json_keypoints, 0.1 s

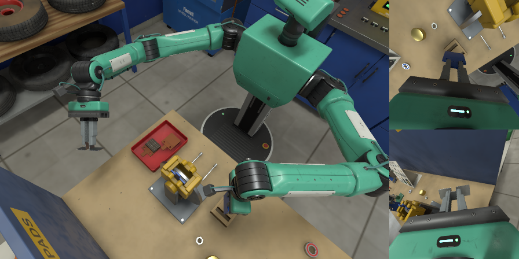R 856 -219 293, 60 59 -54, 52 -80 -29, 14. L 675 215 238, 0 0 -100, -79 -61 0, 17. Base. Camera 902 182 909, -43 -28 -86, -66 74 9
{"right": {"points": [784.1, -290.1, 358.5, 847.1, -205.8, 298.4, 864.9, -233.1, 288.4]}, "left": {"points": [675.2, 215.0, 358.3, 660.2, 203.8, 238.3, 689.8, 226.7, 238.3]}, "base": [0.0, 0.0, 0.000]}

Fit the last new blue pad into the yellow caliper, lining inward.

{"right": {"points": [784.1, -290.0, 358.6, 850.7, -211.3, 296.5, 861.2, -227.3, 290.6]}, "left": {"points": [677.5, 206.2, 394.3, 667.4, 203.6, 274.3, 687.0, 209.6, 274.3]}, "base": [-0.2, 0.0, 0.000]}
